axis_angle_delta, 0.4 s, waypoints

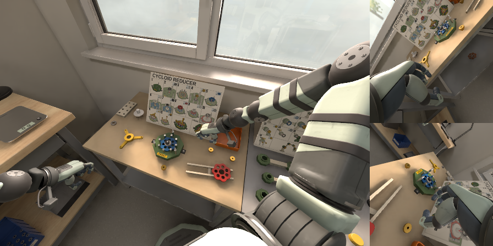R 424 -271 125, 1 1 -100, 70 71 1, 18, tips 14 18 90, 14 61 92, 6 36 62, -8 33 55. L 460 229 121, -1 0 -100, -70 71 0, 18, tips 13 -18 91, 14 -61 92, 5 -36 62, -8 -34 55. Base. Head -24 47. Camera 126 -32 649, 62 -27 -74, -41 -91 0

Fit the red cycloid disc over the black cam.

right position: -0.6 -0.8 -0.5; rotation: -0.02 0.12 -0.99 0.9; gripper: 1.8; thumb: 0.0 0.0 0.0; index: 0.0 -0.1 0.0; middle: 0.0 0.0 -0.1; ring: 0.0 0.0 0.0
left position: 0.0 0.0 0.0; gripper: 1.8; thumb: 0.0 0.0 0.0; index: 0.0 0.0 0.0; middle: 0.0 0.0 0.0; ring: 0.0 0.0 0.0
base: 0.0 0.0 0.0
